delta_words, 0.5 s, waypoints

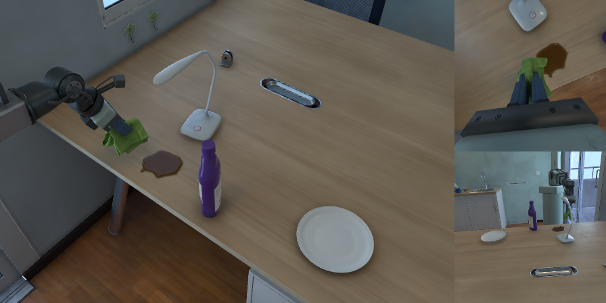R -270 761 785, 38 88 30, 61 0 -79, 13. Camera 1525, 0 74 68, 100 0 0

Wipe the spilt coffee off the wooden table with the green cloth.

R right 81 down 49 near 52 cw 7 close 6
